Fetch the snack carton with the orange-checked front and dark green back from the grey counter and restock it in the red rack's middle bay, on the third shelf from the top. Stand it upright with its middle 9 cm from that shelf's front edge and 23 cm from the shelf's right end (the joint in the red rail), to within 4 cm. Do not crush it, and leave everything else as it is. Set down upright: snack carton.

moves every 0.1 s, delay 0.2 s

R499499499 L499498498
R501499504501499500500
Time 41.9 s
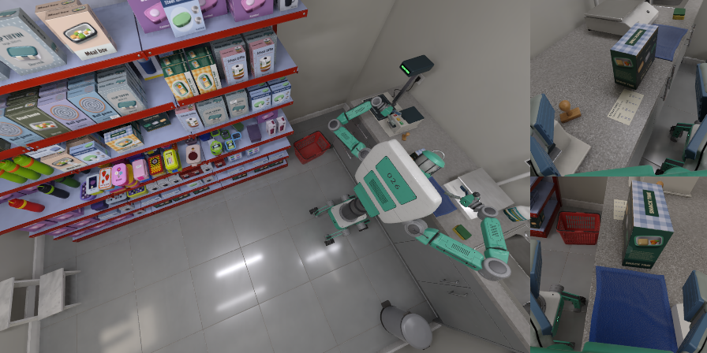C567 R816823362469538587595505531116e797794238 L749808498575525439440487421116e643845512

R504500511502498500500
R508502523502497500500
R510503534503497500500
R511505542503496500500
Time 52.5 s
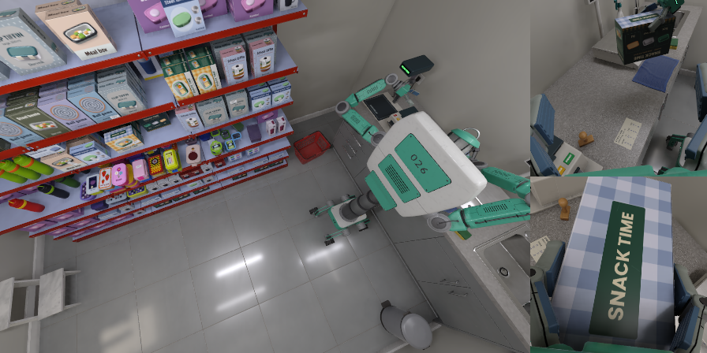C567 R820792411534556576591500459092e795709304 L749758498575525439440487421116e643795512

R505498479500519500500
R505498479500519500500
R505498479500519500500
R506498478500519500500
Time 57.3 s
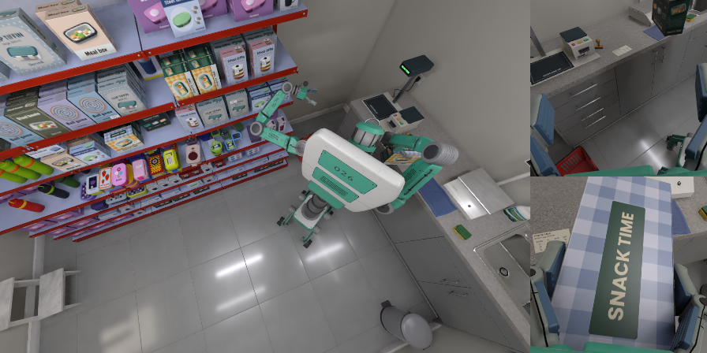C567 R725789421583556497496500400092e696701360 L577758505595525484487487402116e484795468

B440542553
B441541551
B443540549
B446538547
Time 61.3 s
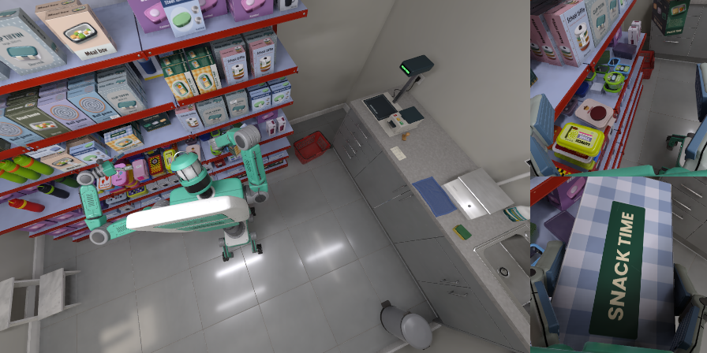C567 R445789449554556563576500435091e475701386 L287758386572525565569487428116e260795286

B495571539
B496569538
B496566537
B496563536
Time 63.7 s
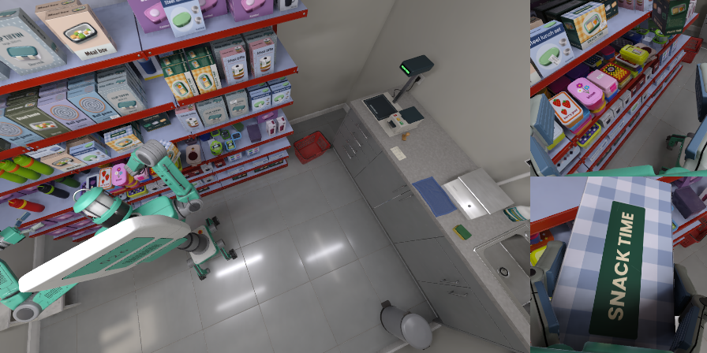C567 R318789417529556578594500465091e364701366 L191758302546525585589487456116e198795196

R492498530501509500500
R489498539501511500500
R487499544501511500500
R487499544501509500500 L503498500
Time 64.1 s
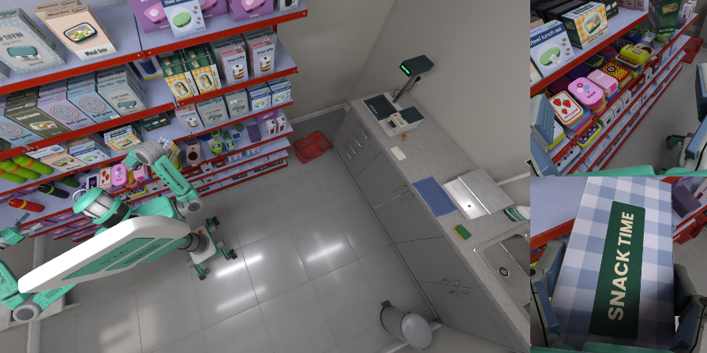C567 R314789426537555575590500456091e360704369 L191758302546525585589487456116e198795196

R487500543501507500500
R488502541502505500500
R488504539502503500500
R488505538
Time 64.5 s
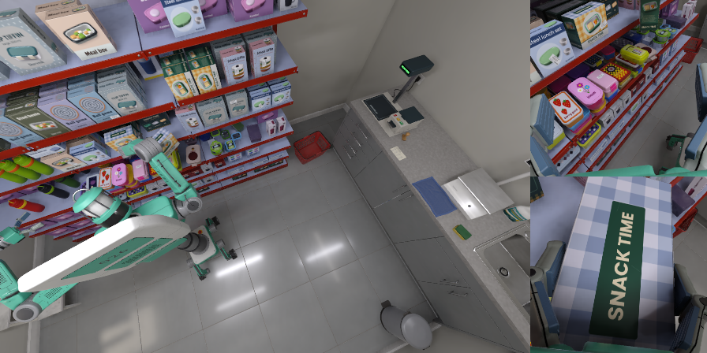C567 R307790444547555569583500444091e351714378 L191758302546525585589487456116e198795195

R489505537
R490505534
R491505528
R493504522
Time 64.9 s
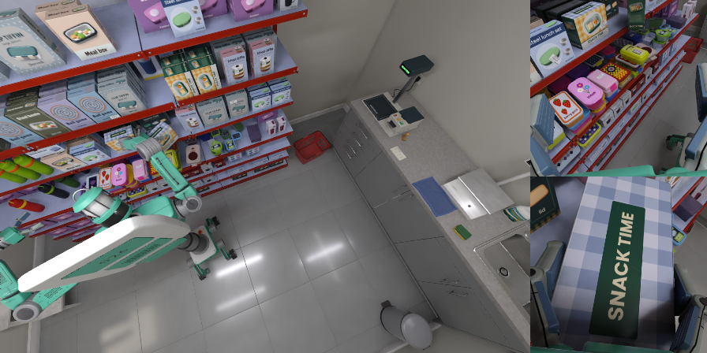C567 R301794461548554569582500442091e344725386 L191758302546525585589487456116e198795195

R495503517
R496502513
R499501507
R501498502500500500500
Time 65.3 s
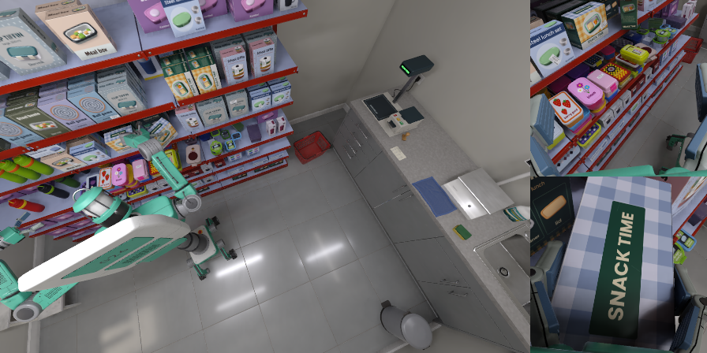C567 R297796470548554569582500443091e340734391 L191758302546525585589487456116e198795195

R502498499
hold
R502499499500500500521
R502499499
hold
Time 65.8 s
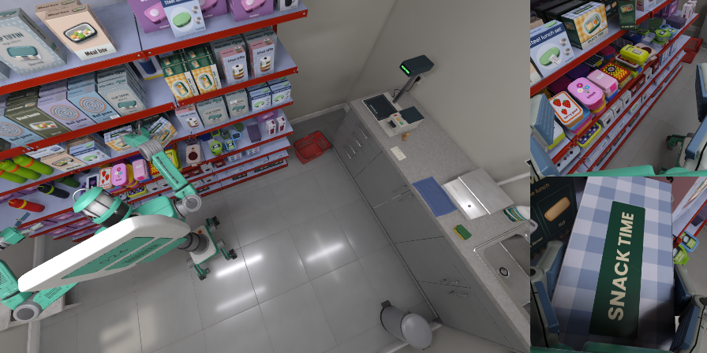C567 R297797471548554569582500443091e339736392 L191758302546525585589487456116e198795195

hold
hold
hold
R501498498
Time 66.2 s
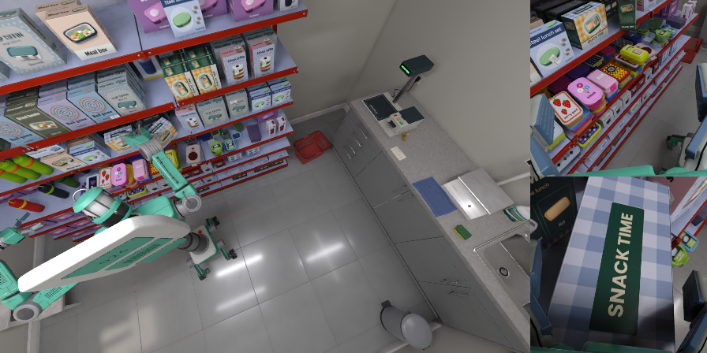C567 R297797471548555569582500443115e339736392 L191758302546525585589487456116e198795195

R498495493
R493490487
R487484480
R485481474500499500500
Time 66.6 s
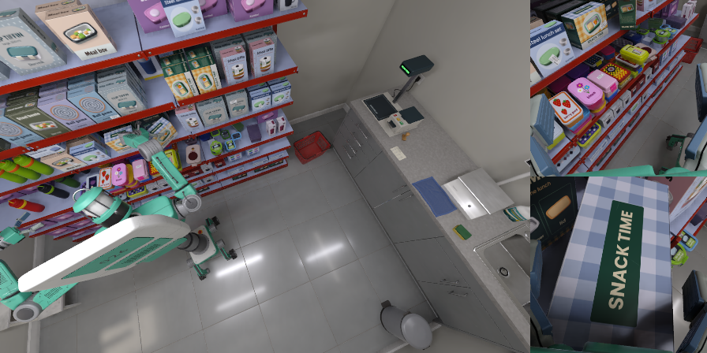C567 R295795469548555569582500443115e338735390 L191758302546525585589487456116e198795195

R490482470501495500500
R500485469501491500500
R513491472501487500500
R522497477500484499500
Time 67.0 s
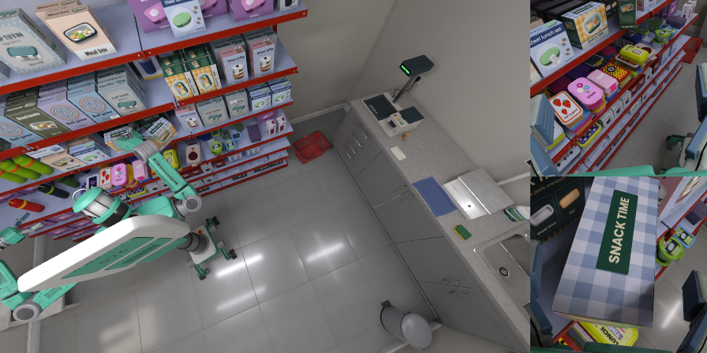C567 R290789459545554572585500447115e338730386 L191758302546525585589487456116e198795195

R526501479500483499500
R526501479500482500500
R526500477500482500500
R526500477501482500500
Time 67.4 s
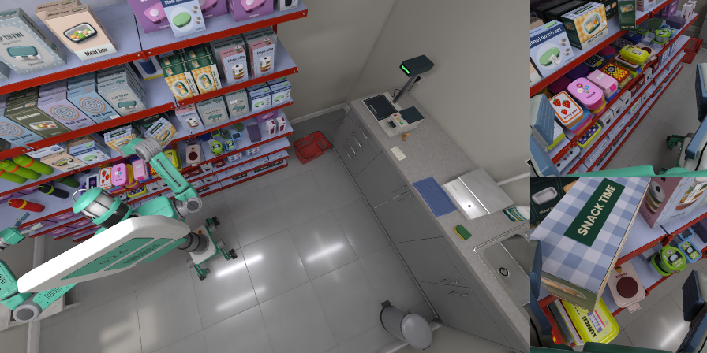C567 R298788449527552581595500468115e350715380 L191758302546525585589487456116e198795195

R525503480501482500500
R523508485500483500500
R520518494500483499500
R518527504500483500500
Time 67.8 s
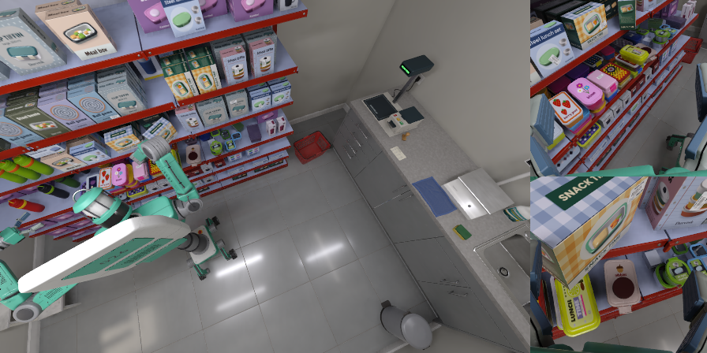C567 R309789440504551586600500495115e366705375 L191758302546525585589487456116e198795196

R514536512500484500500
R511540518501485500500e511523534
R510539520501486500500
R509535517501488500500
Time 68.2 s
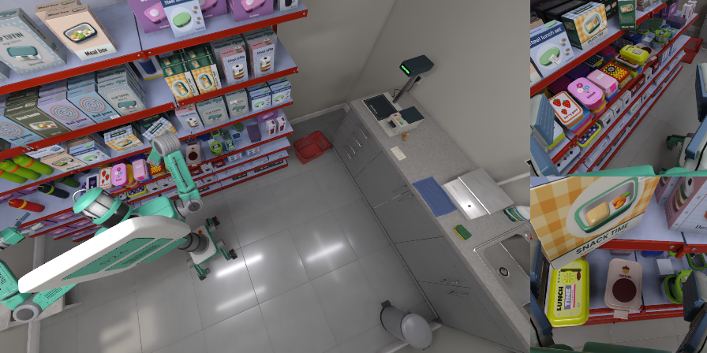C567 R315802443484551585598500519115e376707383 L191758302546525585589487456116e198795196

R507527513501491501500
R506518509500493501500
R503508504500496500500
hold
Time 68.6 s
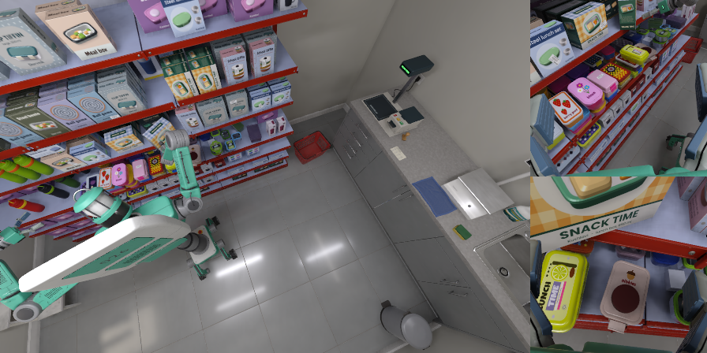C567 R318816450470550582594500534115e382719397 L191758302546525585589487456116e198795195

hold
hold
R495499504
R488499510
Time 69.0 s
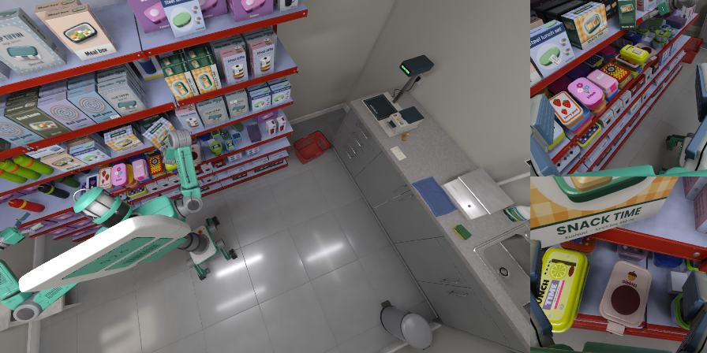C567 R318818450469550581593500536115e383721399 L191758302546525585589487456116e198795195

R482499513e480503501
R480498514e478504500
R479498513e479505501
R481499513e480506502
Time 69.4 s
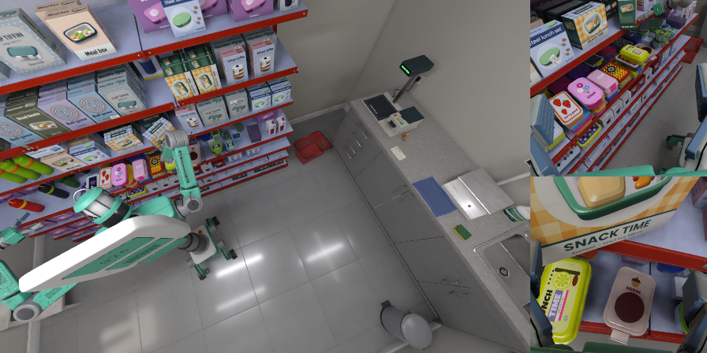C567 R312818455469550581593499536115e379722399 L191758302546525585589487456116e198795195

R481499515e481507502
R482499516e481508501
R483499515
R483498515
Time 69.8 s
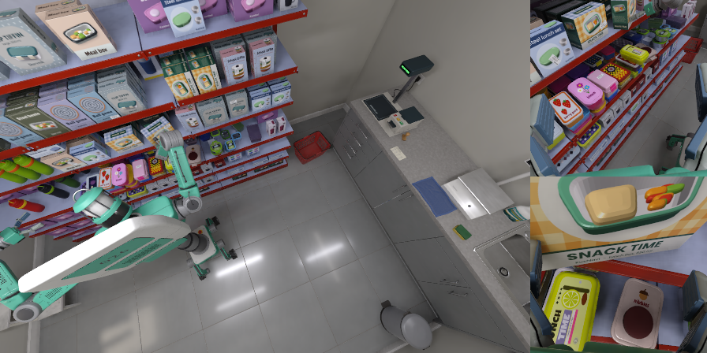C567 R302818460469550581593500536115e371724399 L191758302546525585589487456116e198795195

R484498515
R486498516
R487499516
R488499516
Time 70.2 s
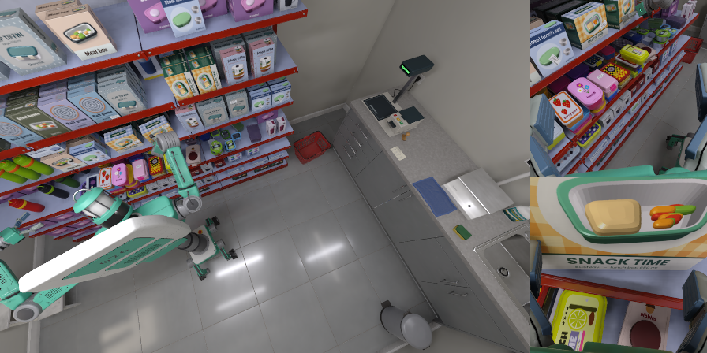C567 R294818467469550581593500536115e365727400 L191758302546525585589487456116e198795196

R489499515
R491499513e484508500
R495499508
hold
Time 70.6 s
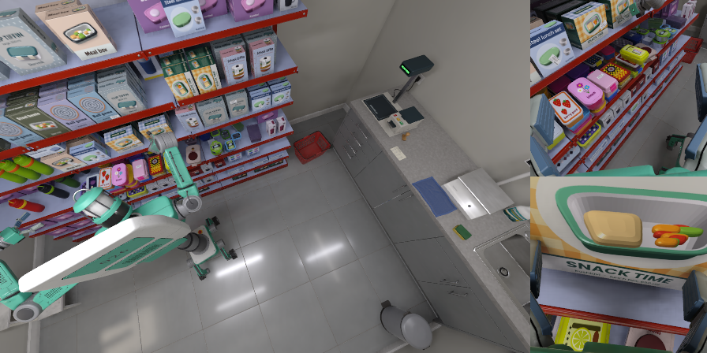C567 R289818473469550581593500536116e360731401 L191758302546525585589487456116e198795195

hold
hold
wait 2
R503499500
hold
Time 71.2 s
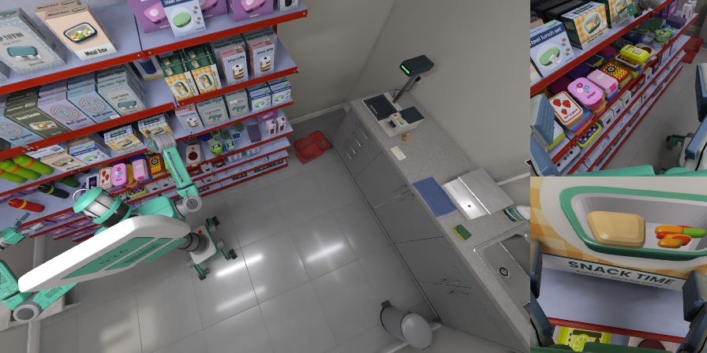C567 R287818474469550581593500536115e358731400 L191758302546525585589487456116e198795195

hold
hold
R505495491
R508491481
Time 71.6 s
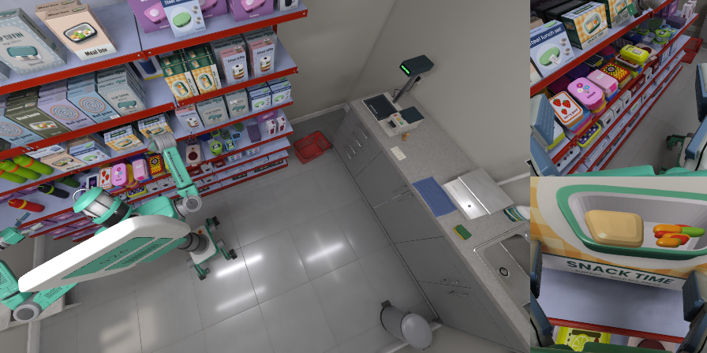C567 R288818475469550581593500536115e358731400 L191758302546525585589487456116e198795195

R512485469499500500500
R515482461498500500500e509474482
R517480456498500499500
R518480455498500499500
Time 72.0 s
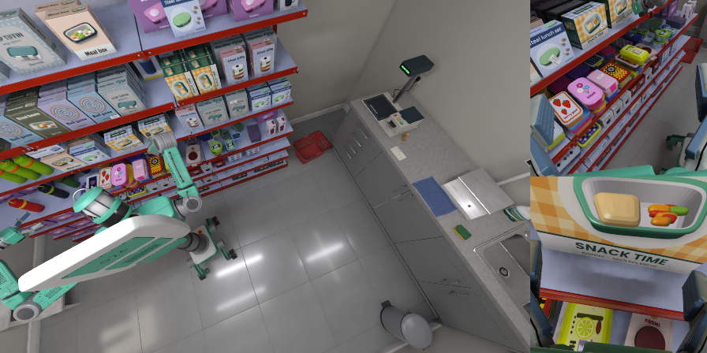C567 R291814465469551580593500536115e361726398 L191758302546525585589487456116e198795195

R517481457498500499500
R516483460
R513486469498501499500e504481479
R510490478e501486483
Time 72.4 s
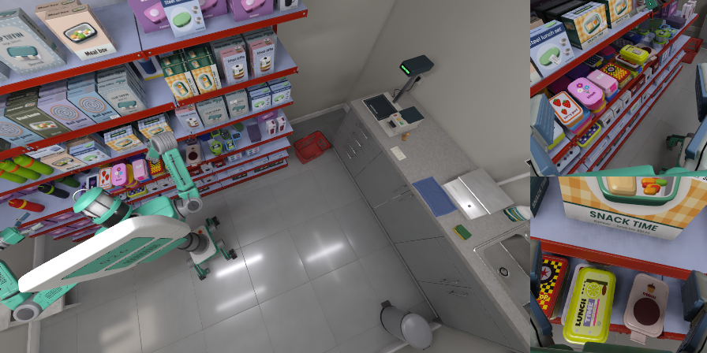C567 R298806447469553579593500537115e368714389 L191758302546525585589487456116e198795195

R505494488e499493491
Re498499497
hold
hold
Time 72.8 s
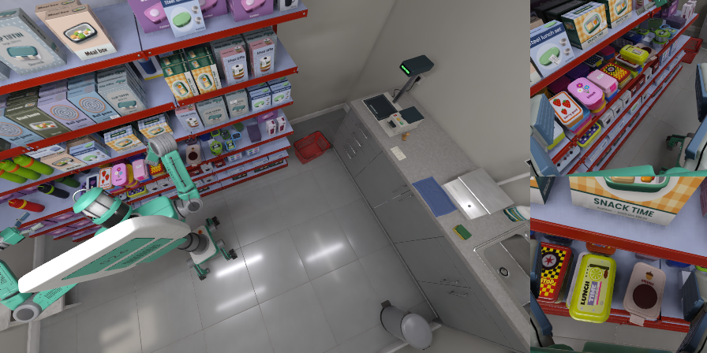C567 R301803439470554578593500536115e371708383 L191758302546525585589487456116e198795196

hold
hold
hold
R502499500
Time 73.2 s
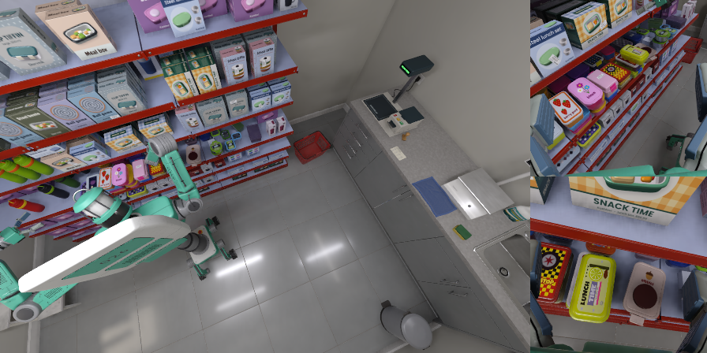C567 R301803439470554578593500536115e371709383 L191758302546525585589487456116e198795196

hold
hold
hold
hold
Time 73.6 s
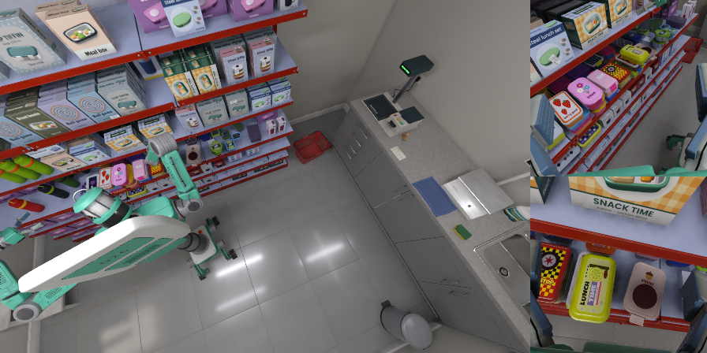C567 R301803440470554578593499536115e371709383 L191758302546525585589487456116e198795196

hold
hold
hold
hold
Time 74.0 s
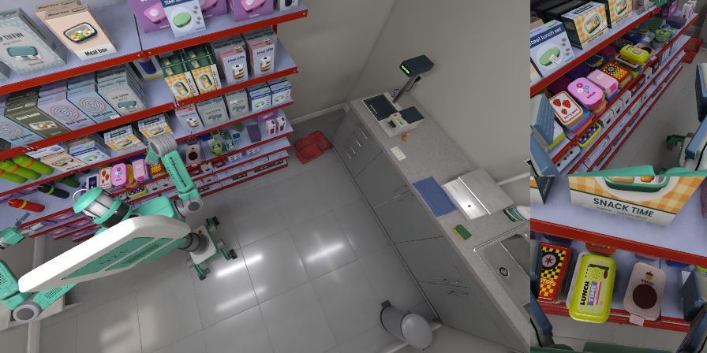C567 R301803440470554578593499536115e371709383 L191758302546525585589487456116e198795196

done
